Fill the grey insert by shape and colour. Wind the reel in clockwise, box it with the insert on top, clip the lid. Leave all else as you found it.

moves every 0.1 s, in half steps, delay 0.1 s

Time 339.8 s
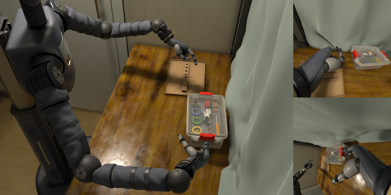C545 R537725413487515598585553503096t515488623i521604625m504606625r487607622l472604602e444719383 L535732534504571429400500494000t533422595i529390621m505459564r490463559l478463555e436721593

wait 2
Lt500501501
Lt499511512i498501501m500502508r500501502l501500500
Lt496535527i495503502m500495533r500503521l502505508
Lt489571529i493506503m499469554r498481553l501498534
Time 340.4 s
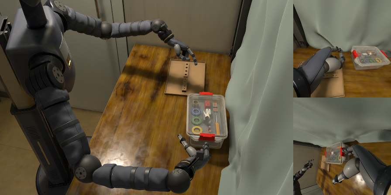C545 R536725413487515598585553503096t515488623i521604625m504606625r487607622l472604602e444719383 L535732534504571429400500494000t532428602i528390622m505461569r490464560l478463555e436721593

Lt488569519i494504502m499436550r497445559l496469552
Lt487549505i497501501m499441528r497429539l490437540
Lt491529496r499453512l492439515
Lt495515496m500486499r500482499l497461495
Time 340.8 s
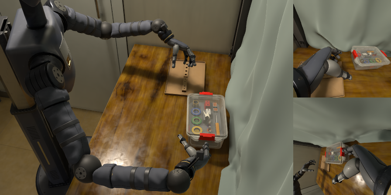C545 R536725413487515598585553503096t515488623i521604625m504606625r487607622l472604602e444719382 L535733534504571429400500494088t518500626i521394624m504402626r487407624l472422610e436721593

Lm500495499r500492498l501485494
Ll502493496
hold
Lr500498500
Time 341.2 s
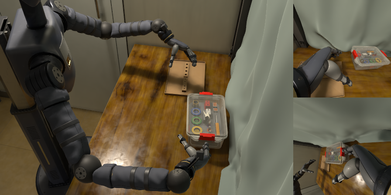C545 R536725413487515598585553503096t515488623i521604625m504606625r487607622l472604602e444719383 L535732534504571429400500494096t515512623i521394624m504394625r487394622l472397603e436721593

Ll500500501
hold
Ll499500500
Ll500499500
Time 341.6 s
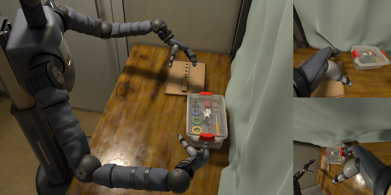C545 R536725413487515598585553503096t515488623i521604625m504606625r487607622l472604602e444719383 L535732534504571429400500494096t515512623i521394624m504394625r487393622l472397603e436721593

hold
hold
hold
hold
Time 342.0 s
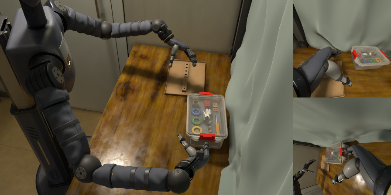C545 R536725413487515598585553503096t515488623i521604625m504606625r487607622l472604602e444719383 L535732534504571429400500494096t515512623i521394624m504394625r487393622l472396602e436721593

hold
hold
hold
hold
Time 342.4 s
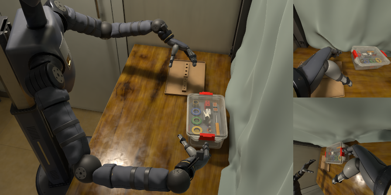C545 R536725413487515598585553503096t515488623i521604625m504606625r487607622l472604602e444719383 L535732534504571429400500494096t515512623i521394624m504394625r487393622l472396602e436721593

hold
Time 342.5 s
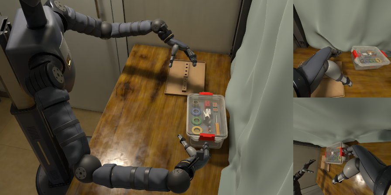C545 R536725413487515598585553503096t515488623i521604625m504606625r487607622l472604602e444719383 L535732534504571429400500494096t515512623i521394624m504394625r487393622l472396602e436721593

hold
hold
hold
hold
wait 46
done
